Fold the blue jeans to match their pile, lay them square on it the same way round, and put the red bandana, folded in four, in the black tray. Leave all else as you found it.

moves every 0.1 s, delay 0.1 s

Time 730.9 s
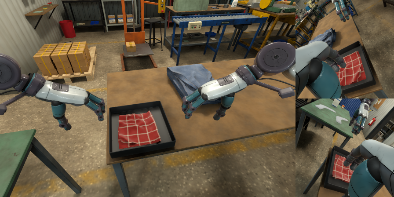C541 R550595337485599500401485501091t521502653i530613655m506613655e668544267 L444596331506600503408507462090t521497654i530387655m506387654e338545240 E488541

R504500496 L485498480500499498500
R503500497 L489499484500499499500
L493500491
hold
R500500500
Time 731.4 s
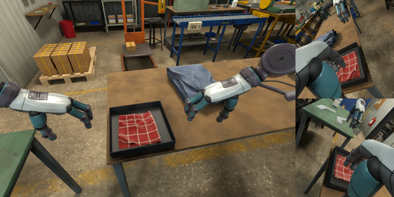C541 R552595335485599501401485501091t521502653i530613655m506613655e669543264 L437594321509600504409510459090t521497654i530387655m506387654e334545226 E488541

hold
hold
hold
hold
hold
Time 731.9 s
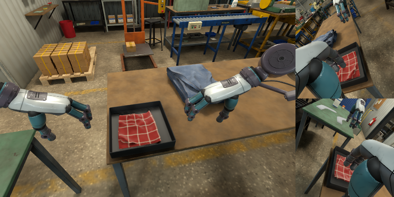C541 R552595335485599500401485501091t521502653i530613655m506613655e669543264 L437594321509600504409510459090t521497654i530387655m506387654e334545226 E488541

hold
hold
hold
hold
hold
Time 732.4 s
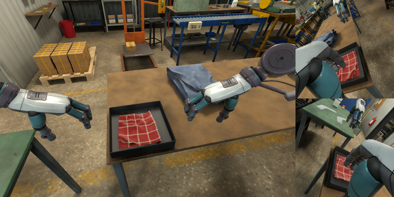C541 R552595335485599500401485501091t521502653i530613655m506613655e669543264 L437594321509600504409510459090t521497654i530387655m506387654e334545226 E488541

done
